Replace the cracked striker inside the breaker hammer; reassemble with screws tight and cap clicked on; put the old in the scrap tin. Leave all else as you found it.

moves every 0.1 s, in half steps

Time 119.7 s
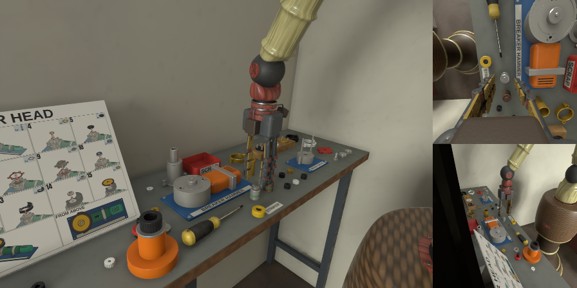C521 R528581413500600500434500575048e560429358

hold
hold
R501524499
R501550499501500501466
R501556499
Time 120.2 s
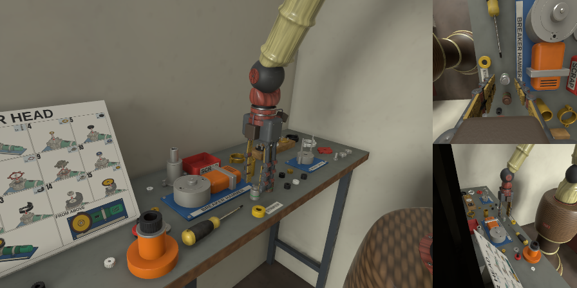C521 R528586412500600499434500575048e558432361

R499538501
R501516499
hold
R503496497
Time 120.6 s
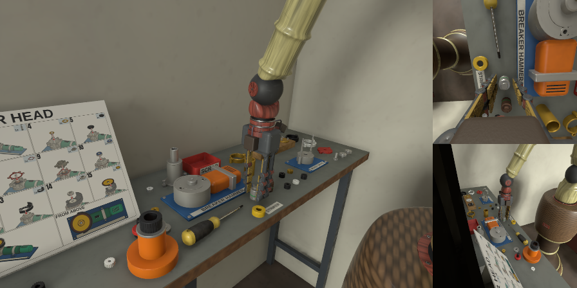C521 R528592413499600500434499575035e557435363

hold
hold
hold
hold
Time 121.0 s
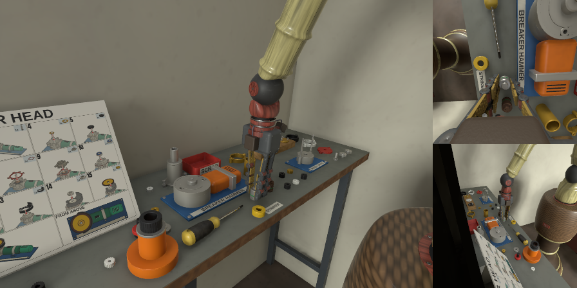C521 R528592413499600500434499575026e557435363

R500482497
R499464499
R487446499
R472438494
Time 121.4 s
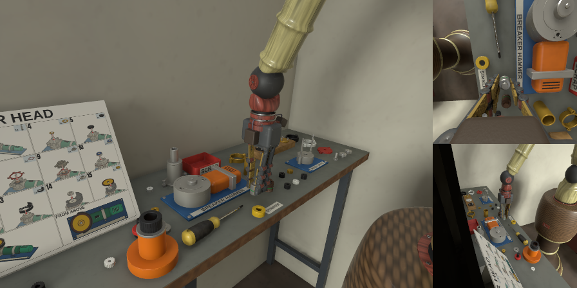C521 R527587413499600500434499575026e558432360

R450434493
R434434493
R414442493
R400452490
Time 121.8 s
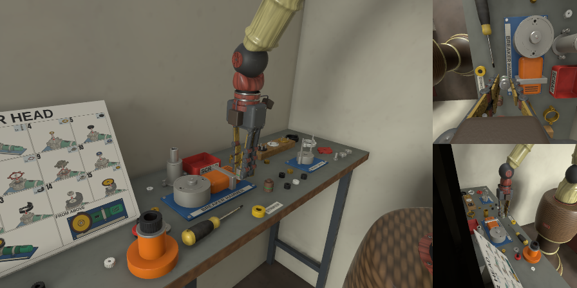C521 R517576412500600501434499575026e556427354

R391466490
R394478490
R408490490
R424498492
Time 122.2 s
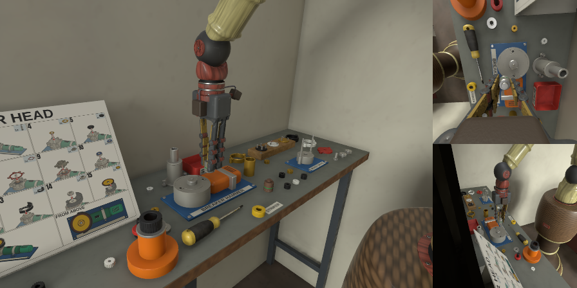C521 R493570410500600500434500575026e546429354

R443502494
R460502497
R479502499500500500500
R494502497
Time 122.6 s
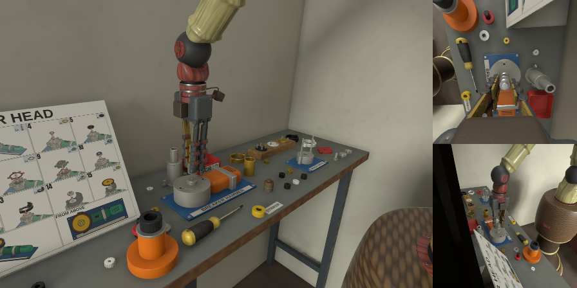C521 R484571410500600500434500575026e541432355

hold
hold
hold
hold
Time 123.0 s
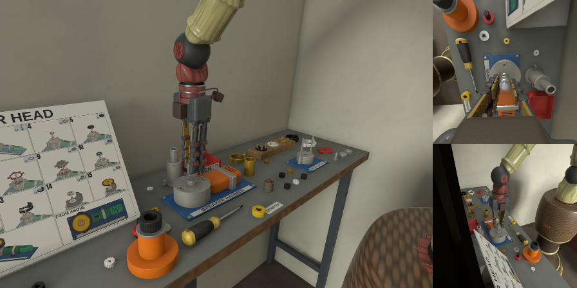C521 R484572409500600500434500575026e541433355

hold
R501508499
R501518499
R501524499
R500518500
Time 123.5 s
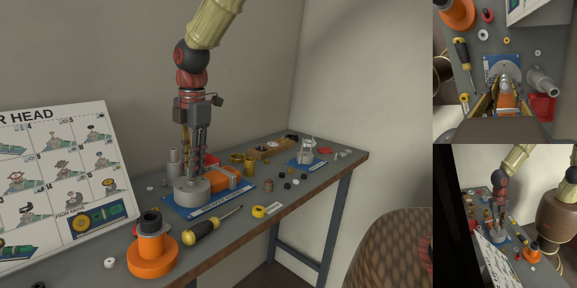C521 R484575410500600500434500575026e540434356

R501508499
hold
hold
R503498497500500500511
hold
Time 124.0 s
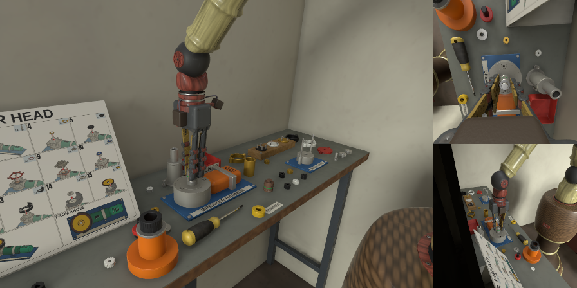C521 R484576410500600500434500575026e539435356

hold
hold
hold
R501494501500500500511
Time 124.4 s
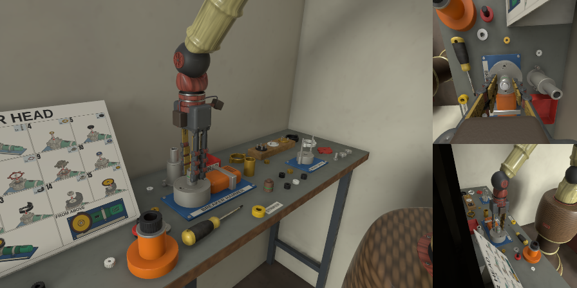C521 R484577409500600500434500575037e539435356

R501484501
R503472500
R501458499
R504450499500500500511
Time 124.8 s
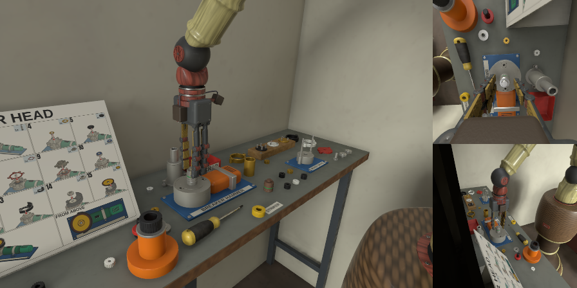C521 R484572410500600500434500575044e541433355

R511456508
R525468520
R542484537
R555492549
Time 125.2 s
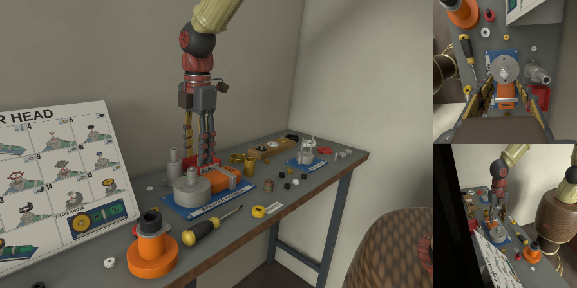C521 R488566413500600500434500575055e545430354

R574502562
R584506572
R591510576
R589512578
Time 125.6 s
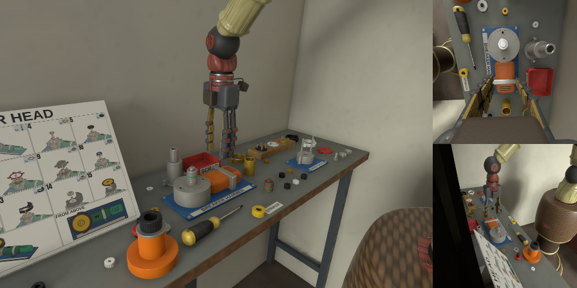C521 R504567427500600500434500575055e551431361

R589516578
R588518576
R578518566
R567518555
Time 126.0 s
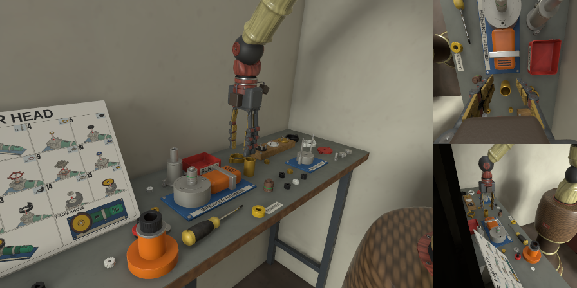C521 R521571442499600499434500575055e557434370

R548518540
R534516528
R517512514
R508510503
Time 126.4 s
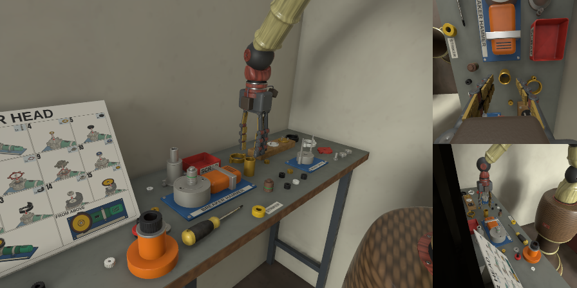C521 R529575449500600500434500575055e560438375

R500506497
hold
hold
hold
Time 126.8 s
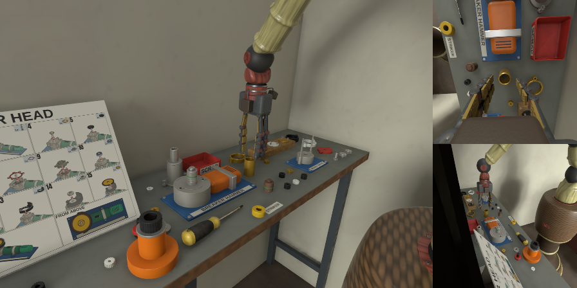C521 R529576449500600500434500575055e560438376

R501524496
R500550494500500500465
R500558494
R499538499
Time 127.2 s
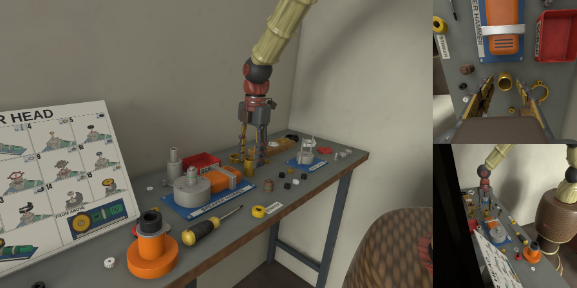C521 R528585449500600500434501575055e558442379

R500516497501500501500
hold
hold
hold
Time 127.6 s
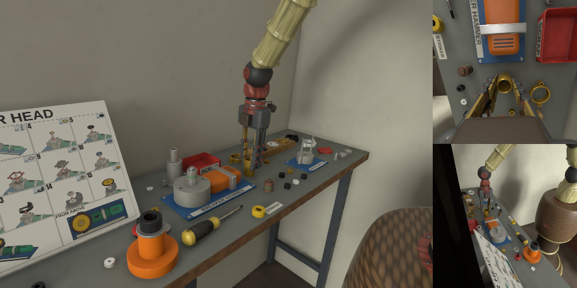C521 R529587449500600500434500575034e558443380

hold
hold
hold
hold
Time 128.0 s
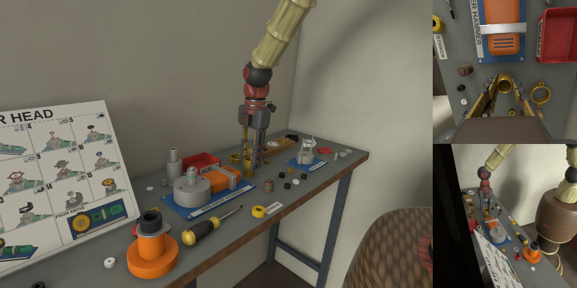C521 R528587449500600500434500575034e558444380

R501472499
R499444496
R490410487
R477398475
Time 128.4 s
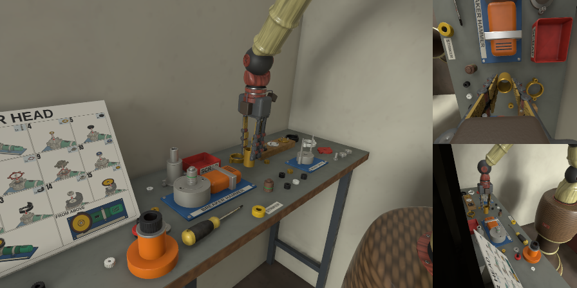C521 R527575448499600500434499575034e559438376

R460404460
R446422449
R429444435
R418458427
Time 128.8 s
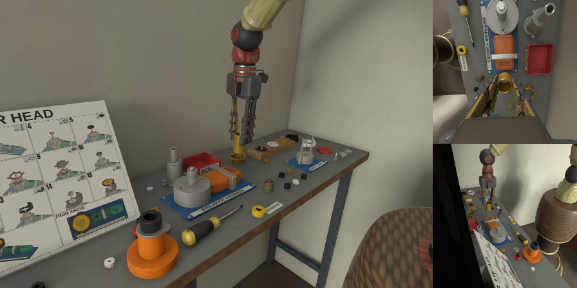C521 R515561437500600501434499575034e558430365

R414470420
R412478418
R414484420
R415490421
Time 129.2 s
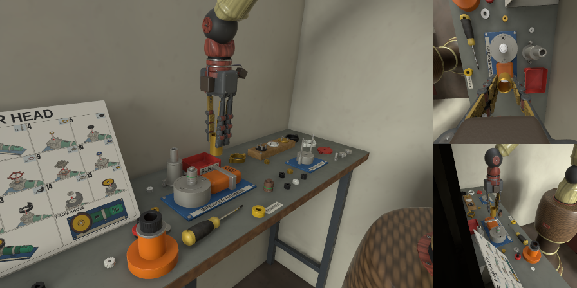C521 R498558422500600501434500575034e552427356

R423496429
R438500441
R453500456
R469500469
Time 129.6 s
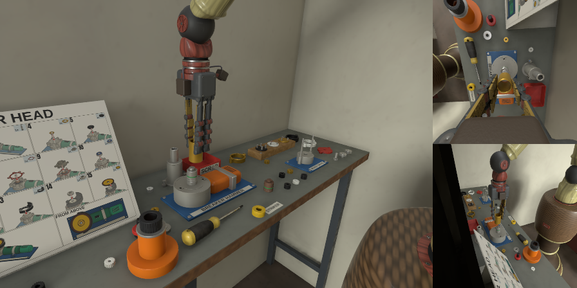C521 R485558411500600500434500575034e546427351

R483500483
R496502493
hold
hold
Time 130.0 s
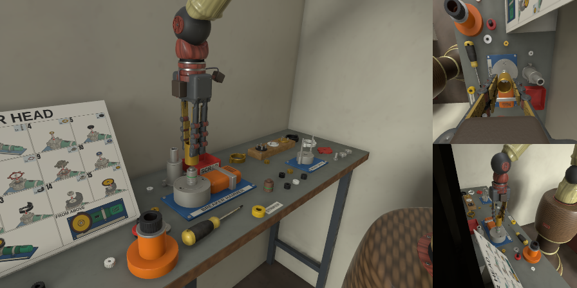C521 R484559409500600500434500575034e545427350

R503496500
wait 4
R503496500
hold
hold
hold
R501510499
R501522499
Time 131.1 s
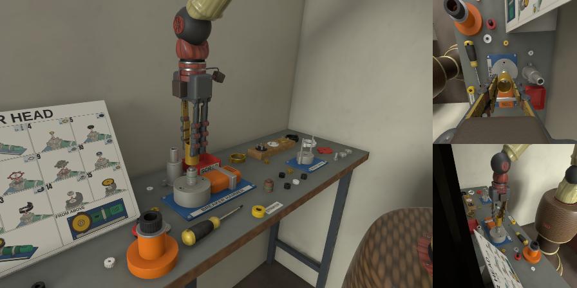C521 R484560410500600500434500575034e545427351

R501532499
R500532500
R501542499
R503550500
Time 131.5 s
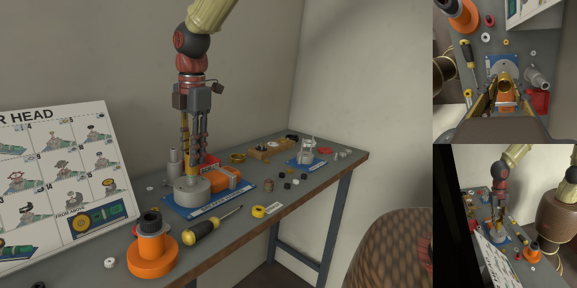C521 R484567410500600500434500575034e542431353

R503544500
R503526500
R501510499
hold
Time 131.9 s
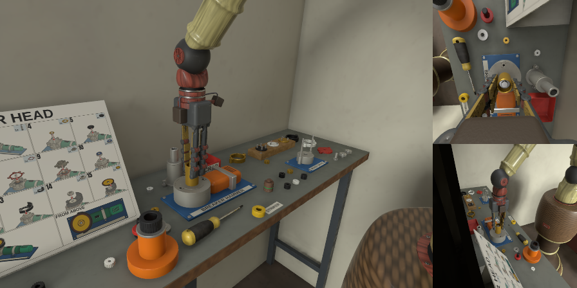C521 R484574410500600500434500575034e540434356

hold
R501498499500500500510
R501496499
hold
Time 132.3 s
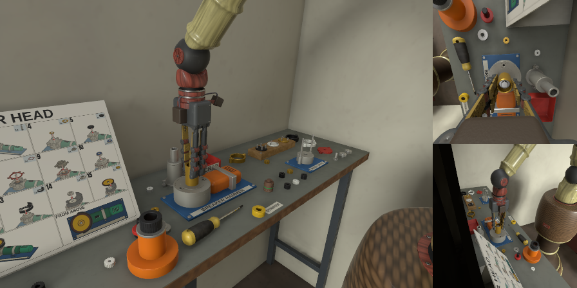C521 R484575410500600500434500575034e540434356

hold
hold
hold
R503486500
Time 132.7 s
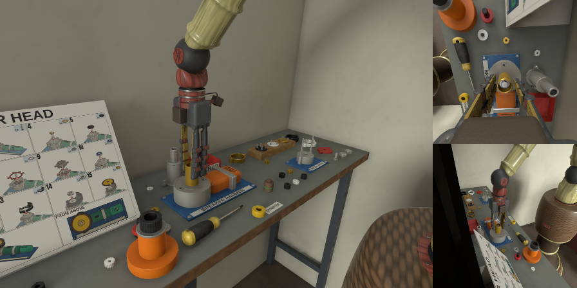C521 R484574410500600500434500575044e540434356

R503472500
R501450499
R501440496500500500490
R493446487500508500500
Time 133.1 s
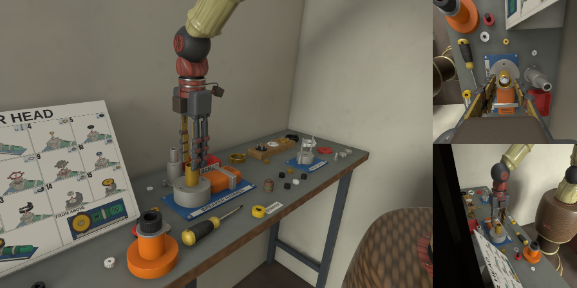C521 R484567410500600500434500575044e543430353

R484464473500516500500
R470484456500526500500
R460496444500534500500
R450510425500544500500
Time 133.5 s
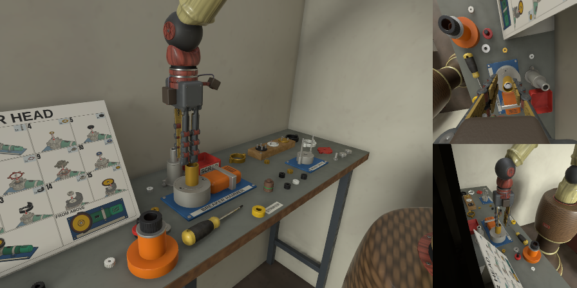C521 R478562402500600501447499585034e542428348

R442518414500550500500
R439524408499554501500
R439526408499554501500
R448530419499550501500
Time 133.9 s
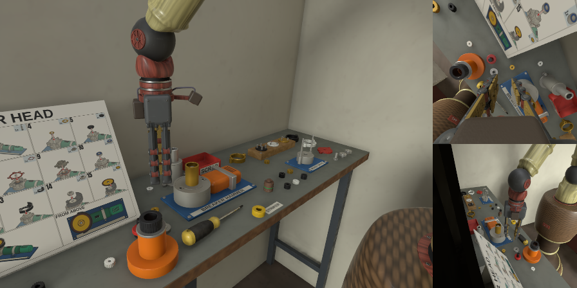C521 R466567385500600501480499598034e535430342

R456532434499542501500
R469534452499532501500
R477530466499522501500
R490528482499512501500
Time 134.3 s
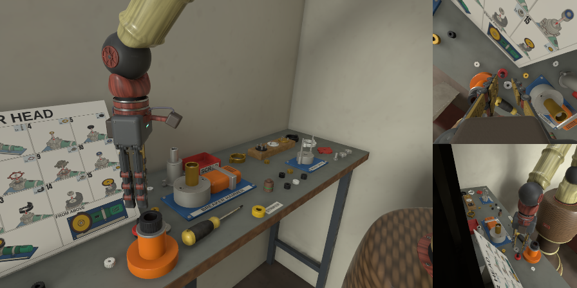C521 R458574374500600501504499600034e528434339

R499524493
R503520500
R504514501
R504508501
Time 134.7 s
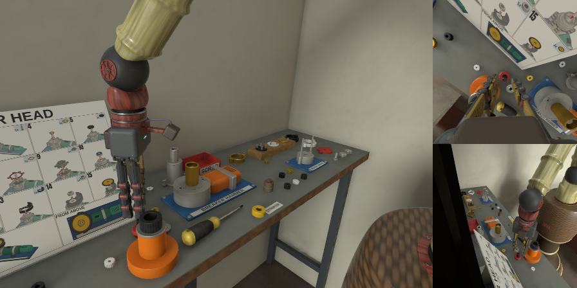C521 R458579373500600500506500600034e526436339

R503502500
hold
R503498500
hold
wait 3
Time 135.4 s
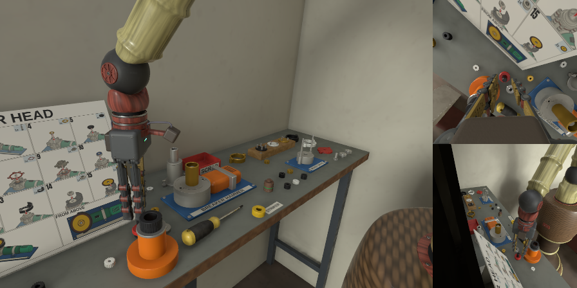C521 R458580373500600500506500600034e525437340

R504496501
hold
hold
hold
R503518500
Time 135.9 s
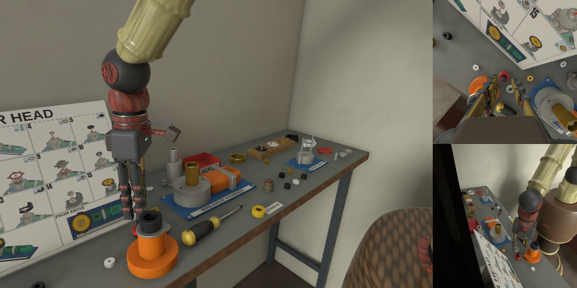C521 R458580373500600500506500600034e525437340

R506538500500500500466
R506546500
R501530501
R501512501
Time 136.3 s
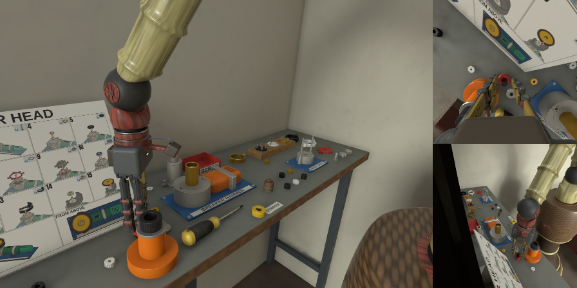C521 R458588373500600500506500600034e522441341

R503500500
hold
hold
hold
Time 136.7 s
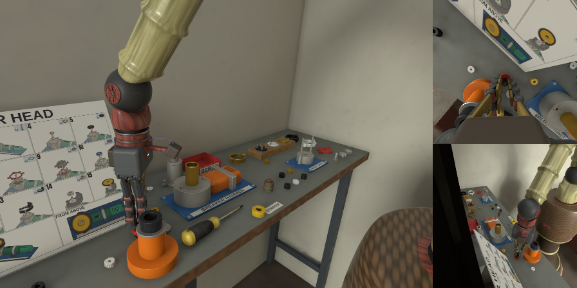C521 R458588373500600500506500600012e522441341

R501498501
hold
hold
hold
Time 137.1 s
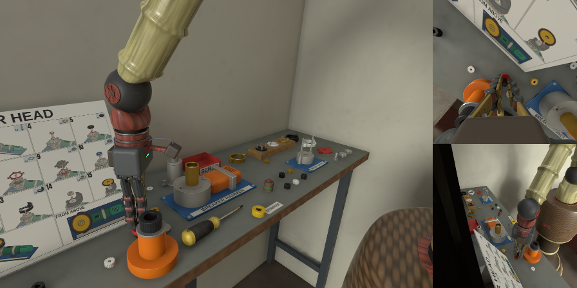C521 R458588373500600500506500600011e522441341

R501472501
R501446501
R501420501
R508418500
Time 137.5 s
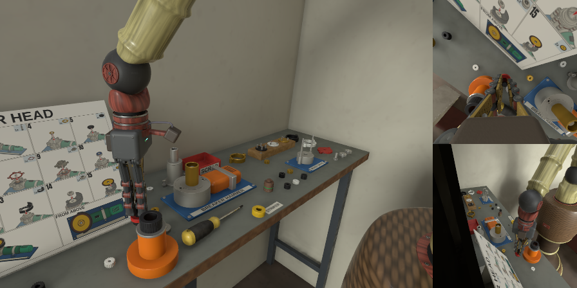C521 R458578373499600501506499600011e526437340

R511422511500492500500
R520434525500484500500
R530444544499474499500
R543452556499466499500
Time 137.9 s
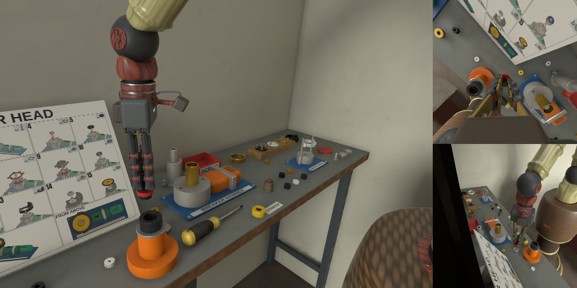C521 R462566379500600500493500600011e533430339

R554460573500456500500
R562466585500450500500
R568472590500446500500
R565476590501444499500
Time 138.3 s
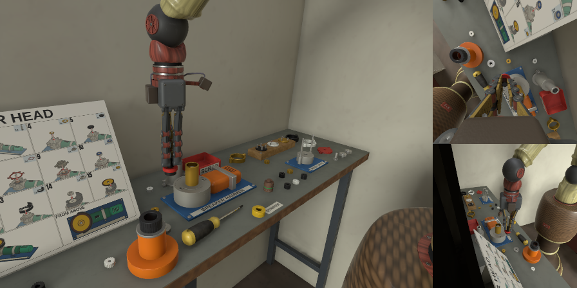C521 R474560395499600499459500591011e541427344

R558482581503450500500
R550488566503458500500
R538494549501468499500
R527494535501478499500
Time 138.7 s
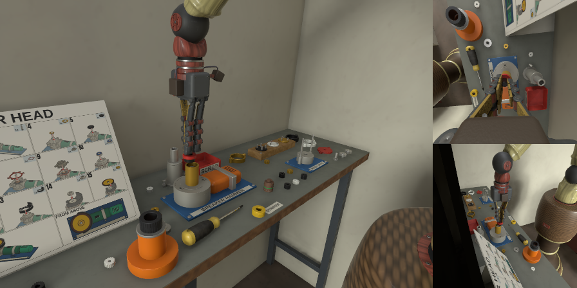C521 R483558408500600500436500577011e545426349

R516496518501488499500
R507498504
hold
hold
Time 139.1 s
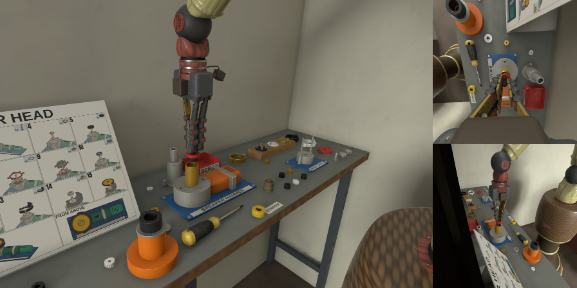C521 R485558410500600500433500575011e546427350

hold
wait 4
R500496497
hold
hold
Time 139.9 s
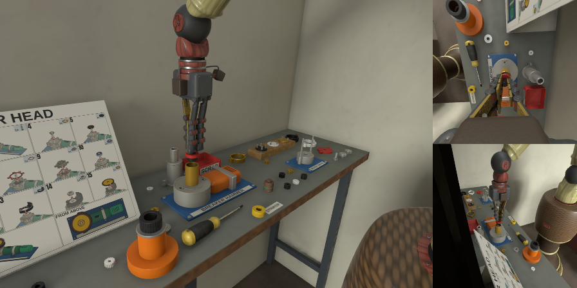C521 R484558409500600500433500575011e546427350

hold
R501506501
R501516501
R501520501
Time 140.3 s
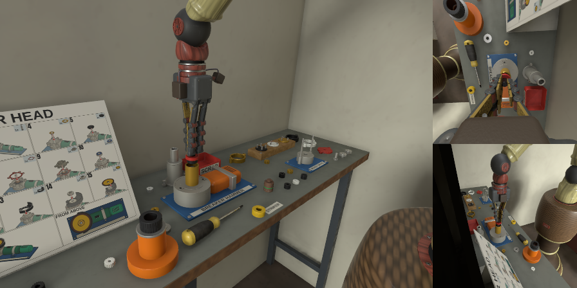C521 R484560410500600500433500575011e545428351

R501516501
R503512500
R504512499
R503506497
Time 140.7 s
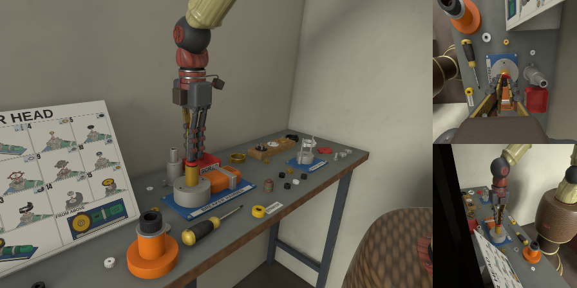C521 R484564410500600500433500575011e544429352

hold
hold
R501498499500500500511
R501496499
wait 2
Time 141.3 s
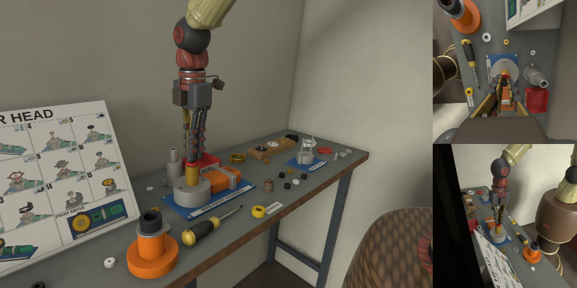C521 R484564410500600500433500575011e544429352

hold
R503494500500500500513
R503486500
R501474499
